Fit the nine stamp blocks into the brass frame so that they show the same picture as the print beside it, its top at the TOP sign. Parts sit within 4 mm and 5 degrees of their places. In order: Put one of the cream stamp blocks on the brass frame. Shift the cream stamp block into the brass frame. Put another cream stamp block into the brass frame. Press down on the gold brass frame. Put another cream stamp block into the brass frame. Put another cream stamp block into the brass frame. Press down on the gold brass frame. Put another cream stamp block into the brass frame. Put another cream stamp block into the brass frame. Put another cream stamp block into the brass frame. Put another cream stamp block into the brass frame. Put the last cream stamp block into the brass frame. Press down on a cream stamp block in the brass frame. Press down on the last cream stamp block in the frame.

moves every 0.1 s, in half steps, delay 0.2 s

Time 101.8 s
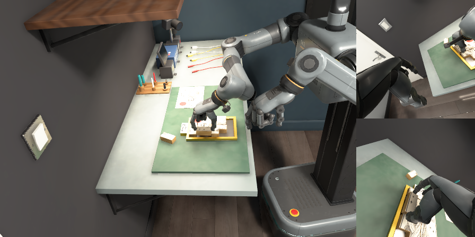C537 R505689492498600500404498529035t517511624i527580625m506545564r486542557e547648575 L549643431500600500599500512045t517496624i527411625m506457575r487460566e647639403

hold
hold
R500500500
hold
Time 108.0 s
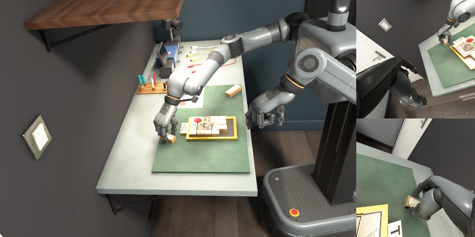C537 R469694490500600500430500429014t516524624i525565625m506544574r487541566e546644574 L549643431500600500599500512045t517496624i527411625m506457575r487460566e647639403

R501488502t503522494i498480493m500500497r500500497
R500474500t505521494m500500497r500500497
R508450498500498500500m500500497r500500497
R523436497500494500500e495468522
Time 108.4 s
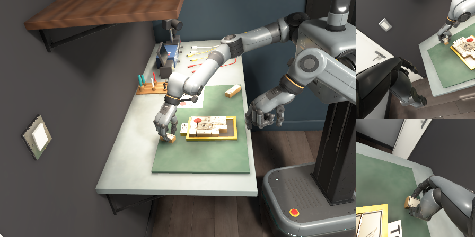C537 R469693490500600500430500429012t514525623i525564625m506544570r487541562e546643575 L549643431500600500599500512045t517496624i527411625m506457575r487460566e647639403

R555450497500488500500i498479492m500500497r500501497e497476544
R588472497500482500500
R607492496500476500500
R616496496500474500500m500500497r500501498
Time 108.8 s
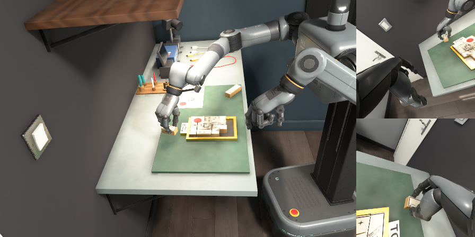C537 R478682489500600500435500424012t515526623i525564625m506544567r487541559e545639584 L549643431500600500599500512045t517496624i527411625m506457575r487460566e647639403

R621500496501474497500
R622500493501472497500e509504540
R622502493501472497500e508500534
R618504495499474498500e507502528
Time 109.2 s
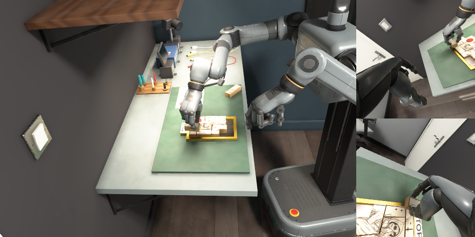C537 R503681489499600500450500413012t515526623i525564625m506544564r486542557e547641595 L549643431500600500599500512045t517496624i527411625m506457575r487460566e647638403

R601506497499478498500t506520494m500501499
R579510497501484497500
R545516496501490497500
R514516497
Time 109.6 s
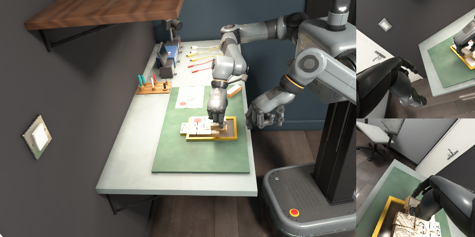C537 R526682488499600500466500406012t515526623i525564625m506545563r486542556e549642600 L549642431500600500599500512045t517496624i527411625m506457575r487460566e647639403

R503512501
R501506502
hold
hold
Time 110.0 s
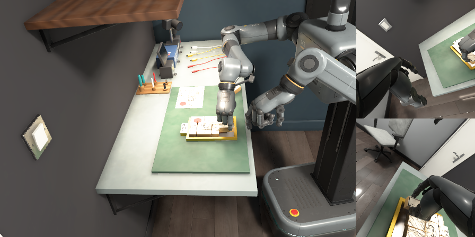C537 R530685487500600500469500405013t516525623i525564625m506545563r486542556e549643600 L549643431500600500599500512045t517496624i527411625m506457575r487460566e647639403

R500502500
hold
R500500500
hold
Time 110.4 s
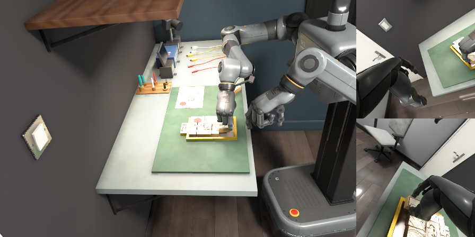C537 R530685487500600500469500405013t516525623i525564625m506545563r486542556e549644600 L549643431500600500599500512045t517496624i527411625m506457575r487460566e647639403

hold
R502502499499502503500
R502506499497508504500
R503508501497508504500
R501508502
R500508500t506521495
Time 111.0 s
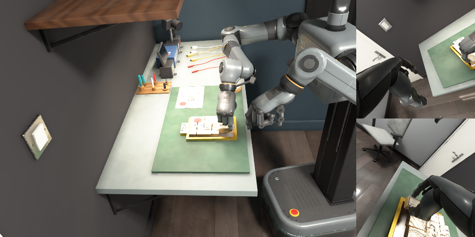C537 R530686487498600499466499406013t516525623i525564625m506545563r486542556e549645601 L549643431500600500599500512045t517496624i527411625m506457575r487460566e647639403

R500510500
R500510500
R497508504
R496508506
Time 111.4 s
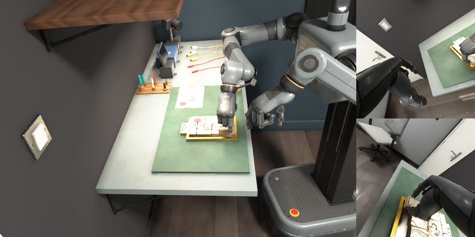C537 R530688487498600499465498406013t517525624i525564625m506545563r486542556e550646601 L549643431500600500599500512045t517496624i527411625m506457575r487460566e647639403

R496510506500502500500
R497510504
R498510501
R500510500
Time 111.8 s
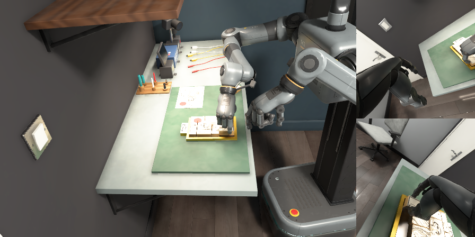C537 R529690488498600499464498407013t517525624i525564625m506545563r486542556e550647602 L549643431500600500599500512045t517496624i527411625m506457575r487460566e647639403

R501510502
R503510501
R502508499
R502506499
